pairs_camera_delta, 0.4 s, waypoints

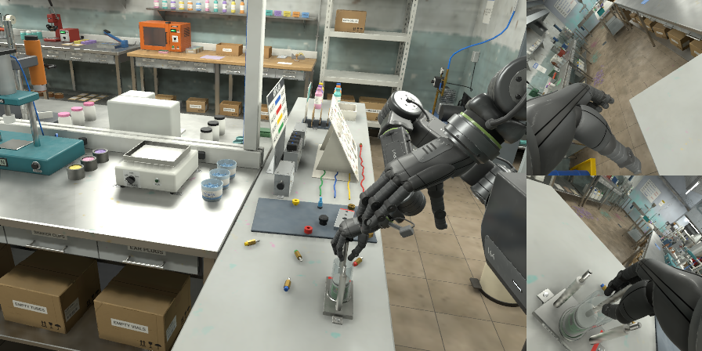R 201 195 1017, -19 89 41, -98 -18 -6, 11, tips 12 28 104, 21 50 105, 5 52 105, -8 36 47, -18 35 43. L 178 57 536, -5 91 41, 100 5 0, 81, tips 13 10 103, 18 -89 104, 3 -90 105, -11 -90 102, -24 -88 86. Base. Camera 719, 5 -91 -41

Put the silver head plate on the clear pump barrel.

R: position x=-3 y=-40 z=+21 rotation rx=+0.0 ry=+1.8 rz=-0.1 grip=+9 thumb thumb_x=+1 thumb_y=-5 thumb_z=+0 index index_x=-1 index_y=+6 index_z=+0 middle middle_x=+0 middle_y=+4 middle_z=+0 ring ring_x=+0 ring_y=-2 ring_z=+7 little little_x=+1 little_y=-2 little_z=+5 | L: position x=+0 y=+0 z=+0 | base forward=+0 left=+0 turn_left=+0.0
